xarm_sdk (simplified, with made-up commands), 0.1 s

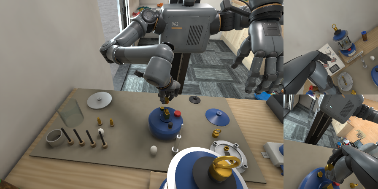R 491 -111 132, 1 1 -100, -79 62 0, 19, tips 17 28 123, 25 64 124, 6 63 124, -14 43 56. L 601 80 339, 0 0 -100, -100 0 0, 96, tips 17 13 122, 29 -106 123, 6 -107 125, -18 -107 121. Base. Camera 952 -176 562, -75 -7 -66, -8 100 -2
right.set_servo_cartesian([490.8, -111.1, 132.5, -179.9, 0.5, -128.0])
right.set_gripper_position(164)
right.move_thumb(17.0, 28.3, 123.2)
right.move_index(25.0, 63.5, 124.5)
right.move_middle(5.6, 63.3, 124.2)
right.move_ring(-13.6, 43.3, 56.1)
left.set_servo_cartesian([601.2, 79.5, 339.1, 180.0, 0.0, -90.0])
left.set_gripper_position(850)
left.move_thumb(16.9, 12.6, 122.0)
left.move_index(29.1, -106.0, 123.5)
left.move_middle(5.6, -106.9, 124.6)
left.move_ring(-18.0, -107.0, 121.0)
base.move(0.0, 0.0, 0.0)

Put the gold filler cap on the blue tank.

right.set_servo_cartesian([497.4, -124.0, 125.1, -179.6, 0.1, -124.1])
right.set_gripper_position(32)
right.move_thumb(19.5, 45.5, 118.2)
right.move_index(24.0, 54.1, 121.5)
right.move_middle(5.6, 56.2, 121.6)
right.move_ring(-13.4, 42.7, 56.4)
left.set_servo_cartesian([601.1, 79.5, 339.3, 180.0, 0.0, -90.0])
